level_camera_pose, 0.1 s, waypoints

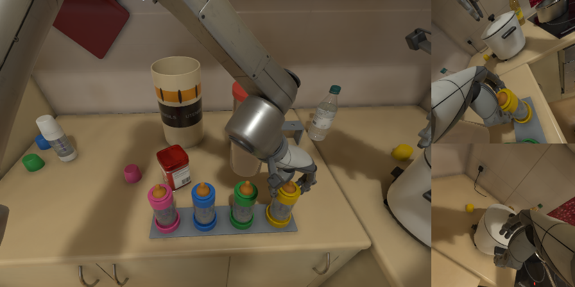R 430 263 302, 0 100 0, 100 0 10, 49, tips 13 18 134, 26 84 135, 7 84 135, -11 44 71. L 171 417 294, 1 100 0, -96 1 -30, 47, tips 13 -18 134, 26 -82 135, 7 -81 134, -11 -47 60. Base. Head 10 42. Camera 546, 0 67 74, 100 0 0
R608566325500600500600500510049t500500500i500500500m500500500r500500500 L543604323501600500404501470047t500500500i500500500m500500500r500500500 B500500500 E500500

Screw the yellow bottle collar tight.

L543604323500600500405500469050t500501500i500499500m500499501 E497500
